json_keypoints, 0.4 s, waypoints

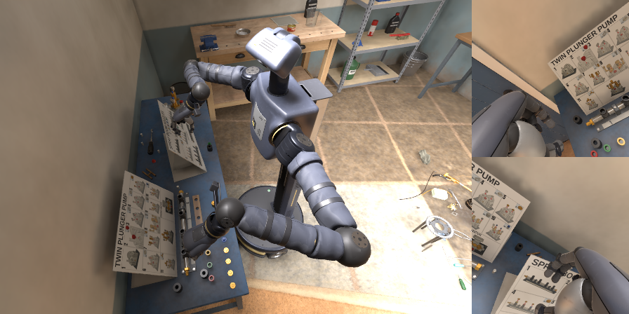R 428 -137 1135, 0 0 -100, 98 -18 0, 41, tips 15 19 125, 24 75 125, 6 75 125, -10 41 66, -21 39 60. L 449 402 1151, 0 0 -100, -100 -1 0, 11, tips 15 -28 125, 15 -65 126, 6 -43 74, -10 -40 66, -21 -39 60. Base. Camera 380 662 1860, -14 -62 -77, -96 27 -4
{"right": {"points": [427.6, -137.9, 1254.6, 398.1, -131.8, 1134.6, 457.7, -143.0, 1134.7], "thumb": [15.2, 19.3, 124.5], "index": [23.6, 75.1, 125.4], "middle": [6.0, 74.8, 125.4], "ring": [-9.8, 40.7, 65.5], "little": [-20.9, 39.4, 59.6]}, "left": {"points": [448.7, 402.9, 1271.5, 433.1, 402.4, 1151.5, 464.1, 402.6, 1151.4], "thumb": [15.5, -28.5, 124.5], "index": [15.1, -65.4, 125.8], "middle": [6.5, -43.5, 73.9], "ring": [-9.7, -40.3, 65.9], "little": [-21.4, -39.0, 59.7]}, "base": [0.0, 0.0, 0.000]}

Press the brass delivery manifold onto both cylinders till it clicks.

{"right": {"points": [427.5, -139.1, 1254.7, 398.5, -132.6, 1134.5, 458.1, -144.7, 1134.9], "thumb": [15.2, 19.6, 124.5], "index": [23.6, 74.6, 125.4], "middle": [6.0, 75.1, 125.4], "little": [-21.5, 39.4, 59.8]}, "left": {"points": [449.5, 402.5, 1272.1, 434.3, 401.4, 1152.1, 464.7, 401.3, 1152.1], "thumb": [15.4, -28.4, 124.5], "index": [15.0, -65.1, 125.8], "middle": [6.4, -43.6, 74.0], "ring": [-9.7, -40.2, 66.0], "little": [-21.3, -39.0, 59.8]}, "base": [-5.8, -0.2, 0.093]}
